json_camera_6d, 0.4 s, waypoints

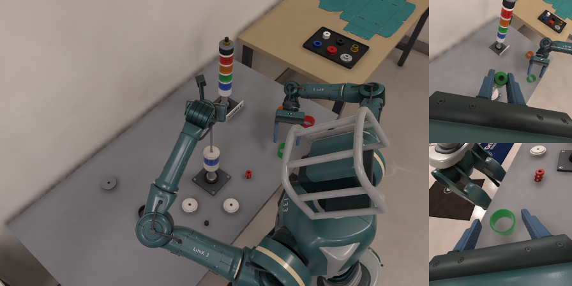R 286 -7 1488, -14 99 -4, -99 -13 10, 78. L -11 -107 1138, 12 -18 98, 99 13 -10, 23. Base. Camera 1239, 0 -61 -79
{"right": {"position": [0.286, -0.007, 1.488], "rotation": [-0.096, -0.050, -0.994, -0.986, -0.133, 0.101], "gripper": 0.078}, "left": {"position": [-0.011, -0.107, 1.138], "rotation": [0.113, -0.975, -0.189, 0.986, 0.133, -0.099], "gripper": 0.023}, "base": [0.000, 0.000, 0.000]}

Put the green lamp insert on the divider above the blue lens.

{"right": {"position": [0.284, 0.022, 1.507], "rotation": [-0.095, -0.050, -0.994, -0.986, -0.133, 0.101], "gripper": 0.078}, "left": {"position": [-0.012, -0.097, 1.151], "rotation": [0.113, -0.975, -0.189, 0.986, 0.133, -0.099], "gripper": 0.015}, "base": [0.000, 0.000, 0.000]}
